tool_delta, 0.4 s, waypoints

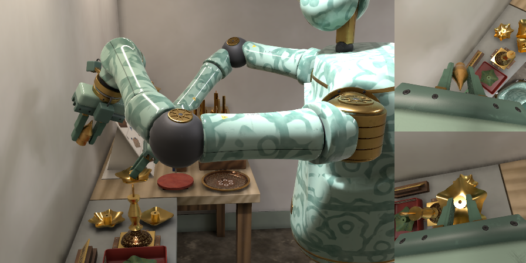R -193 539 1277, -63 78 -3, -9 -3 100, 25. L -260 337 1005, -51 84 19, 81 39 45, 29. Base. Camera 714, -1 31 95, 100 2 0

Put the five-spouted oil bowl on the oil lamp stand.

R539404450511502484475 L500500499500500500471 B500500500
